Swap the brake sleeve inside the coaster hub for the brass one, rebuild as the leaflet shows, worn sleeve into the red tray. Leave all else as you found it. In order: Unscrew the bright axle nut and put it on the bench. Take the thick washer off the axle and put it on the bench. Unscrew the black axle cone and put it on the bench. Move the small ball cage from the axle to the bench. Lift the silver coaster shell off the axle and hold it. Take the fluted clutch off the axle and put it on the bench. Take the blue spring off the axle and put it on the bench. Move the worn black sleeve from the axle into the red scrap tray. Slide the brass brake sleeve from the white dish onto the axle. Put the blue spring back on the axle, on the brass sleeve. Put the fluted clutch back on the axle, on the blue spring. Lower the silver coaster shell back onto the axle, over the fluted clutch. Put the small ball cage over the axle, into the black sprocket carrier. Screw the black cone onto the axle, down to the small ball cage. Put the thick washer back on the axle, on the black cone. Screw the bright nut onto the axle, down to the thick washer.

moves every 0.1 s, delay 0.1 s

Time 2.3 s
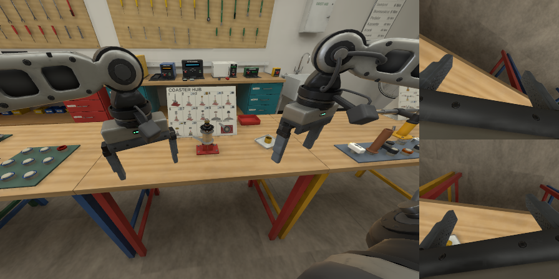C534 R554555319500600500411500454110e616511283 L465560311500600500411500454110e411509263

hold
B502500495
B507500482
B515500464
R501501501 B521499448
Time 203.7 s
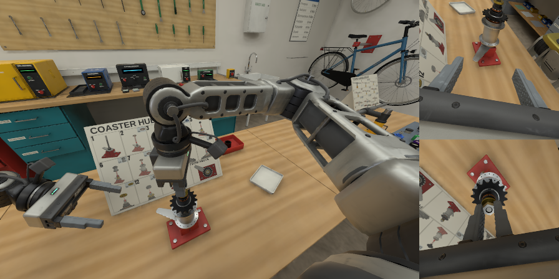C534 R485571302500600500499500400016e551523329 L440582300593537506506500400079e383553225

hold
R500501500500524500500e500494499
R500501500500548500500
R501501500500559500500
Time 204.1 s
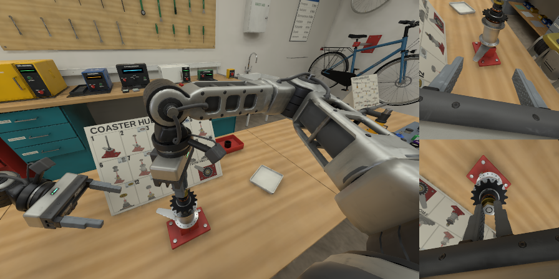C534 R484571302500600500466500406016e551521329 L440582300593537506506500400079e383553225

R501501500500560500500
R500501500500560500500
R500501500500559500500e501492499
R500501500500559500500
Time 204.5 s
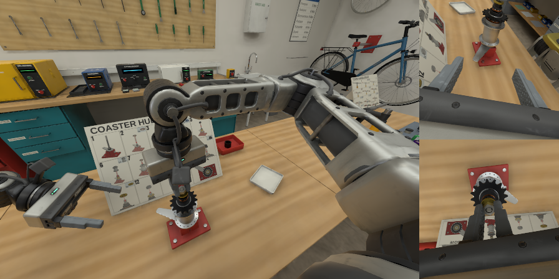C534 R485571302500600500410500455016e552520329 L440582300593537506506500400079e383553225

R500501500500560500500
R500501500500560500500e503492499
R500501500500560500500
R500501500500560500500
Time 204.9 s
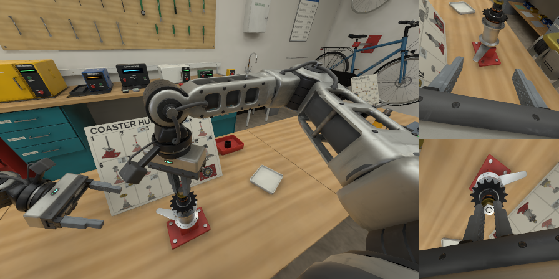C534 R485571302500600500408500540016e552517328 L440582300593537506506500400079e383553225

R500501500500560501500
R500501500500559501500e501490497
R500501500500559500500
R500501500500560500500
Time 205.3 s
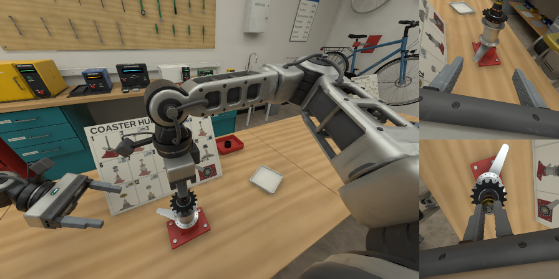C534 R485571302500600500482500598016e552512327 L440582300593537506506500400079e383553225

R500500500500560500500
R500500500500560500500e500490497
R500500500500560500500
R500500500500559500500
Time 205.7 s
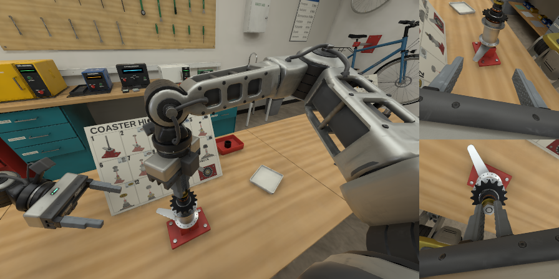C534 R485571302500600500555500583016e552510326 L440582300593537506506500400079e383553225

R500500500500559500500e500489496
R500500500500560500500
R500500500500560500500
R500500500500559500500
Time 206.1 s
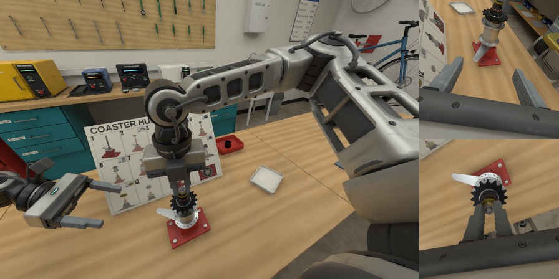C534 R485571302500600500599500511016e552505325 L440582300593537506506500400079e383553225

R500500500500556500510e499487495
R500500500500536500508
hold
R500500500500502500500
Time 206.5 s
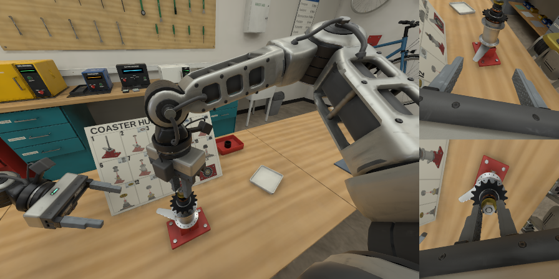C534 R485571302500600500586500450024e552501323 L440582300593537506506500400079e383553225

R500500501500496500500
R500500500500476500500
R500500500500454500500
R500500500500442500500
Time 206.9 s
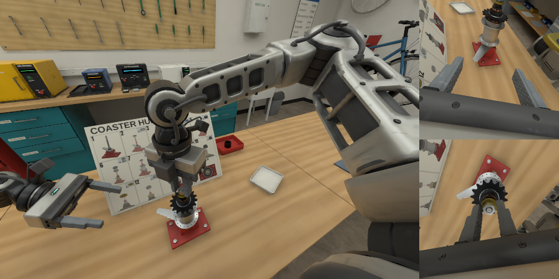C534 R485571302500600500598500481024e552503324 L440582300593537506506500400079e383553225

R500500500500440500500
R500500500500440500500e501509503
R500500500500441500500
R500500500500441500500
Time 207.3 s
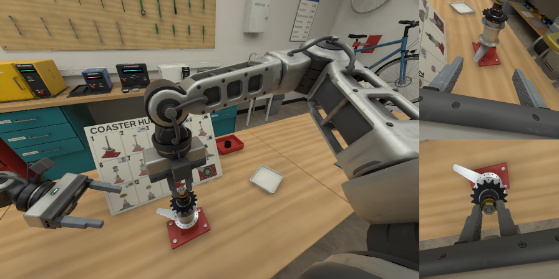C534 R485571302500600500578500563024e552507326 L440582300593537506506500400079e383553225

R500500501500440500500
R500500501500440500500e500508503
R500500500500441500500
R500500499500441500500
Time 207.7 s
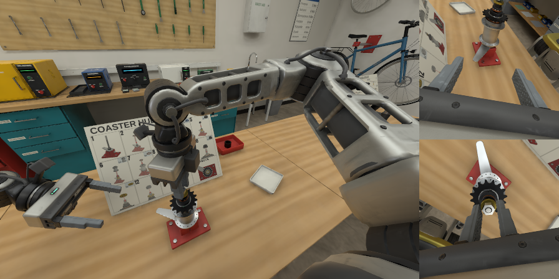C534 R485571302500600500502500600024e552512327 L440582300593537506506500400079e383553225

R500501500500440500500
R500500500500440500500e501507502
R500500500500440500500
R500500500500440500500
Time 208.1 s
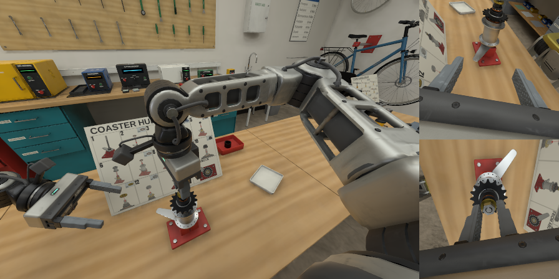C534 R485571302500600500432500573024e552515328 L440582300593537506506500400079e383553225

R500500500500441500500
R500500500500441500500e500505501
R500500500500440500500
R500500500500440500500
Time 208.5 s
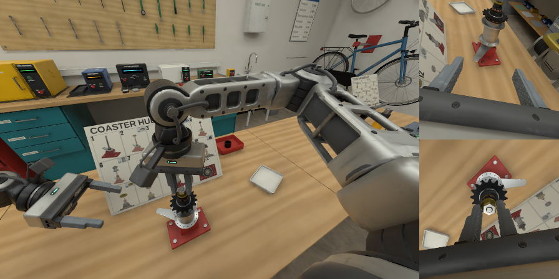C534 R485571302500600500400500495024e552518328 L440582300593537506506500400079e383553225

R500500500500440500500
R500501500500440500500e499505501
R500500500500441500500
R500500500500441500500
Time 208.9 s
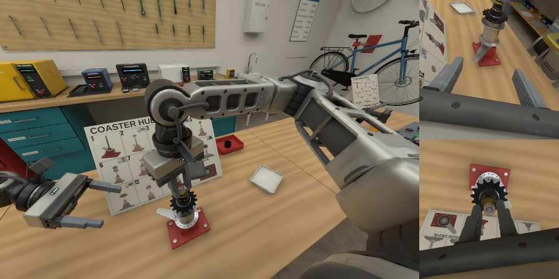C534 R485571302500600500440500420024e552521329 L440582300593537506506500400079e383553225

R500500500500444500500
R500500500501464500500
R500500500501487500485
R500500500500498500500
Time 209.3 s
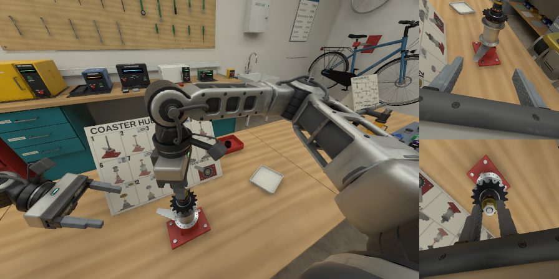C534 R485571302500600500499500400024e551524329 L440582300593537506506500400079e383553225

hold
hold
R500500500500504500500
R500500500500524500500
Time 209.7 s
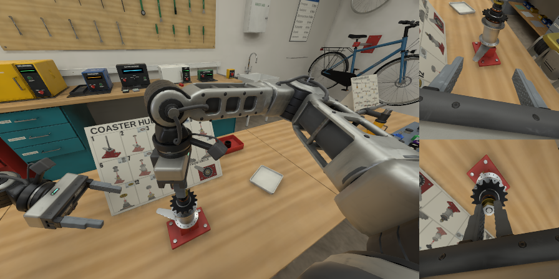C534 R485571302500600500498500400017e551524329 L440582300593537506506500400079e383553225

R500500500500546500500e501493499
R500500500500558500500
R500500501500560500500
R500500501500560500500e502492499
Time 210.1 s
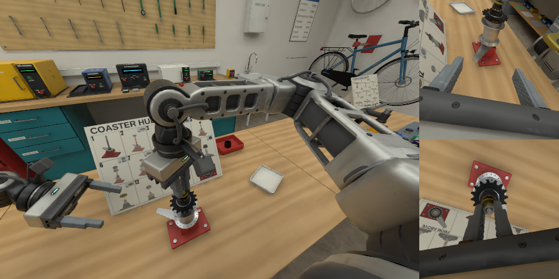C534 R485571302500600500438500422016e552521329 L440582300593537506506500400079e383553225

R500500501500560500500
R500500501500560500500
R500500501500559500500
R500500501500559500500e501491498
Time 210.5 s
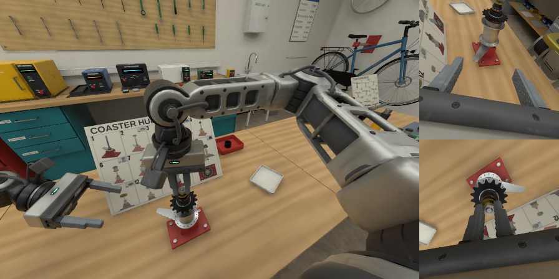C534 R485571302500600500400500497016e552519329 L440582300593537506506500400079e383553225

R500500501500560500500
R500500501500560500500
R500500501500560500500
R500500501500560500500e501490498
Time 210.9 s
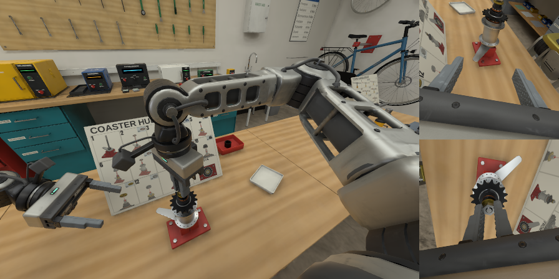C534 R485571302500600500433500575016e552515328 L440582300593537506506500400079e383553225

R501500501500560500500
R501500500500560500500
R501500500500560500500
R501500500500559500500e500488496
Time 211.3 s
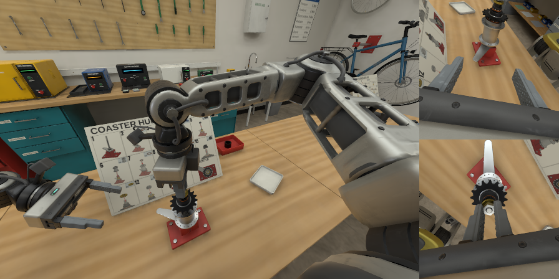C534 R485571302500600500526500597016e553512327 L440582300593537506506500400079e383553225

R500500500500559500500
R500500500500560500500
R500500500500560500500
R500500500500559500500e498488495
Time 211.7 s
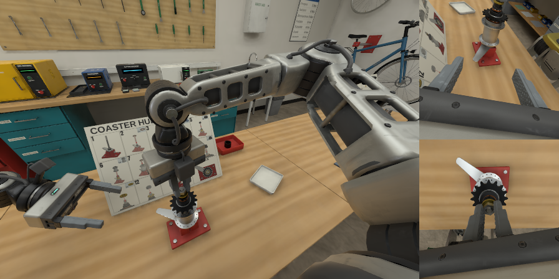C534 R485571302500600500590500543016e552507326 L440582300593537506506500400079e383553225

R500500500500559500500
R500500500500560500500
R500500500500556500500
R500500500500536500500
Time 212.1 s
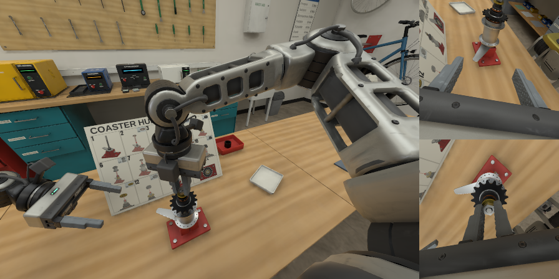C534 R485571302500600500595500469016e552503324 L440582300593537506506500400079e383553225

hold
hold
hold
R500500500500500500510
R500500500500500500508
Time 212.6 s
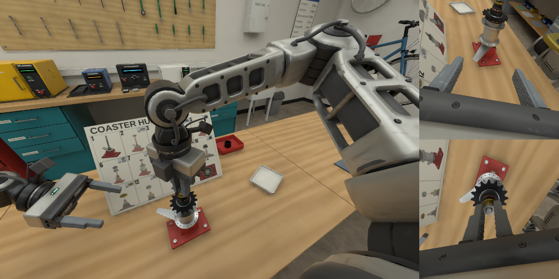C534 R485571302500600500586500450016e552502323 L440582300593537506506500400079e383553225

hold
hold
R500500500500487500500
R500500500500464500500
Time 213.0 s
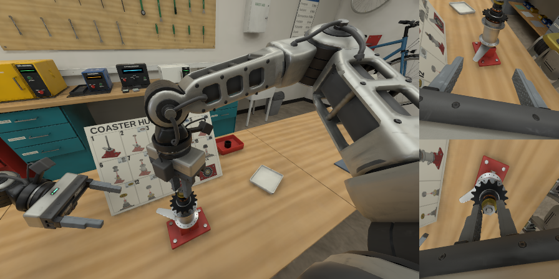C534 R485571302500600500587500451024e552502324 L440582300593537506506500400079e383553225

R500500500500447500500e501508503
R500500500500441500500
R500500500500440500500
R500500500500440500500
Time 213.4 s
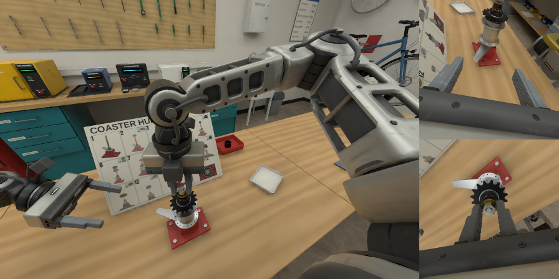C534 R485571302500600500599500513024e552505325 L440582300593537506506500400079e383553225

R500500500500441500500
R500500500500441500500e500508503
R500500500500440500500
R500500500500440500500
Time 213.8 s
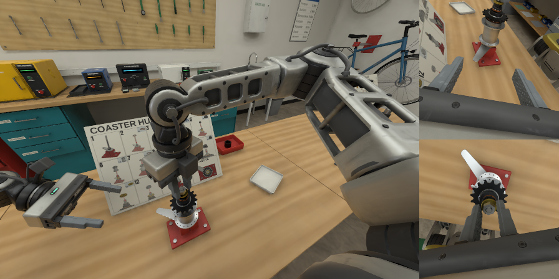C534 R485571302500600500544500590024e553511327 L440582300593537506506500400079e383553225

R500501500500440500500
R500500500500441500500e499505501
R500500500500441500500
R500500500500440500500
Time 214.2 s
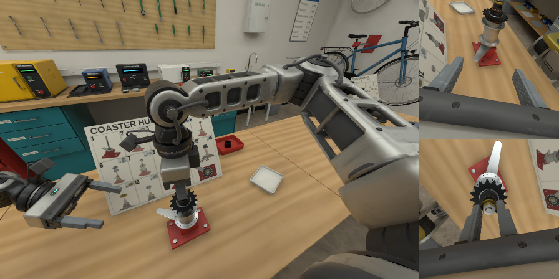C534 R485571302500600500470500595024e552513327 L440582300593537506506500400079e383553225

R500500500500440500500
R500500500500440500500
R500500500500440500500e499506501
R500500500500441500500
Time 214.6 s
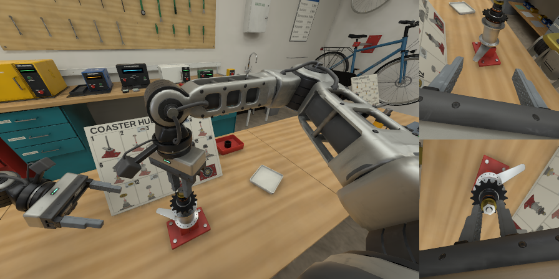C534 R485571302500600500407500538024e552517328 L440582300593537506506500400079e383553225

R500500500500441500500
R500500500500440500500
R500500500500440500500e499505501
R500500500500440500500
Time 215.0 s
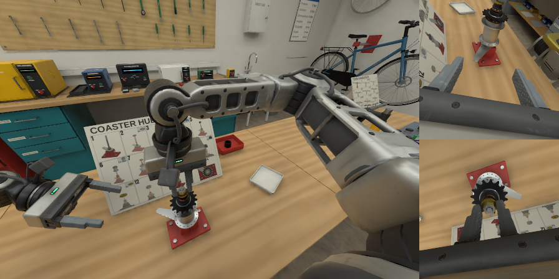C534 R485571302500600500417500444024e552521329 L440582300593537506506500400079e383553225

R500501500500440500500
R500501500500441500500
R500500500501454500500e498502500
R500500500501476500500
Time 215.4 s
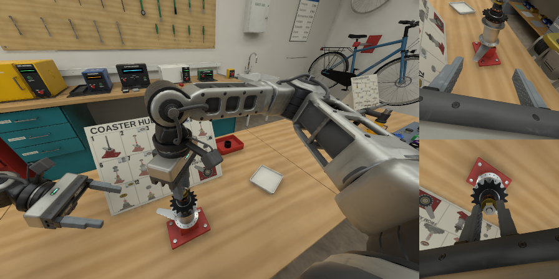C534 R485571302500600500479500402024e551523329 L440582300593537506506500400079e383553225

R500500500500493500485
R500500500
hold
hold
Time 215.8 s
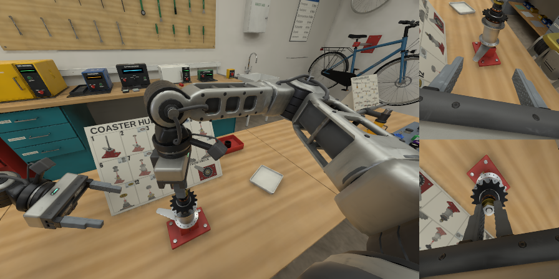C534 R485571302500600500500500400017e551523329 L440582300593537506506500400079e383553225

R500500500500514500500
R500500500500537500500
R500500500500554500500
R500500500500559500500e501493499
